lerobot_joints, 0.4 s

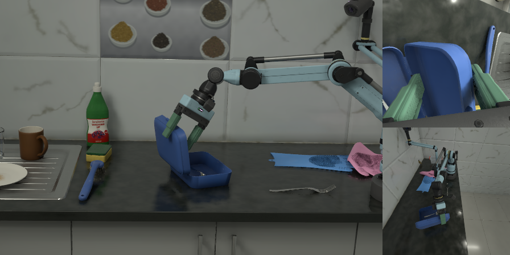R joints 11 54 97 17 63 55, 647 -65 1006, 50 17 -85, 80 29 53, 70. Camera 727 1696 1565, -6 -96 -28, -100 6 3
{"j1.pos": 10.8, "j2.pos": 53.7, "j3.pos": 97.2, "j4.pos": 17.4, "j5.pos": 62.5, "j6.pos": 55.3, "grip.pos": 75}

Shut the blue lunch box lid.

{"j1.pos": 17.1, "j2.pos": 39.2, "j3.pos": 105.7, "j4.pos": 22.4, "j5.pos": 63.1, "j6.pos": 47.6, "grip.pos": 75}
